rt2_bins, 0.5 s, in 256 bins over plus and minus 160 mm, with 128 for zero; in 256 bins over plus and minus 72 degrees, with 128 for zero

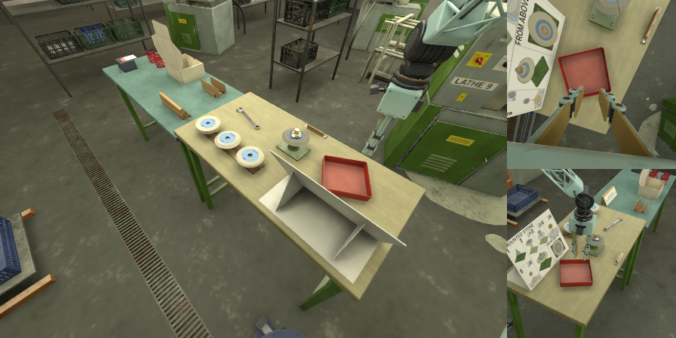R 726 352 201, 1 -1 -100, 98 21 0, 40. Camera 33 265 725, 45 45 -77, 71 -70 0

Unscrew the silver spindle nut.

0 115 221 137 127 128 98 197
